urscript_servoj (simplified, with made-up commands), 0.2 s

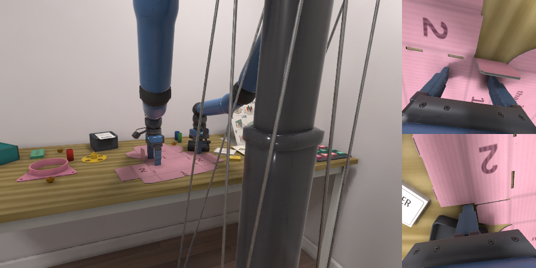R joints -3 23 53 0 -76 3, 551 -188 792, 0 0 -100, 0 100 0, 0. L joints -18 24 51 0 -76 -72, 535 64 795, 0 0 -100, 100 0 0, 84. Torso joints 782. Base. Camera -452 419 1194, 82 -51 -25, -52 -86 3
right: servoj([-0.0574, 0.3987, 0.9286, 0.0002, -1.3296, 0.0567])
right: rq_move(255)
left: servoj([-0.3200, 0.4268, 0.8934, 0.0006, -1.3227, -1.2543])
left: rq_move(27)
set_torso([0.782])
set_base([0.000, 0.000, 0.0000])

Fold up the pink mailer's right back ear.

right: servoj([-0.0710, 0.4295, 0.8790, 0.0006, -1.3107, 0.0659])
left: servoj([-0.3186, 0.4373, 0.8523, 0.0031, -1.2959, -1.2529])
left: rq_move(26)
set_torso([0.781])
set_base([0.000, 0.000, 0.0001])
